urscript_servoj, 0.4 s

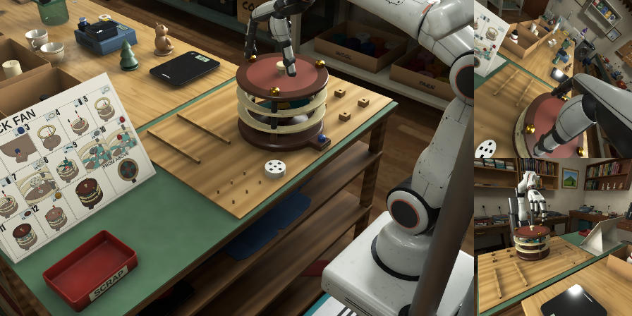R joints 6 -15 98 -18 71 -22, 540 -21 275, 0 0 -100, 100 -7 0, 130, tips 22 -10 177, 34 139 180, 9 143 178, -14 57 94, -31 55 85. Torso joints 305. Base. Camera -240 860 883, 56 -54 -62, -71 -70 -3
servoj([0.0983, -0.2677, 1.7140, -0.3178, 1.2341, -0.3782])
rq_move(11)
set_thumb([0.022, -0.010, 0.177])
set_index([0.034, 0.139, 0.180])
set_middle([0.009, 0.143, 0.178])
set_ring([-0.014, 0.057, 0.094])
set_little([-0.031, 0.055, 0.085])
set_torso([0.305])
set_base([0.000, 0.000, 0.0000])

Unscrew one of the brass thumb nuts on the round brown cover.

servoj([0.0805, -0.1618, 1.5427, -0.5825, 1.3522, -0.0426])
rq_move(69)
set_thumb([0.022, 0.008, 0.177])
set_index([0.034, 0.125, 0.178])
set_middle([0.009, 0.124, 0.178])
set_ring([-0.015, 0.057, 0.095])
set_little([-0.030, 0.055, 0.085])
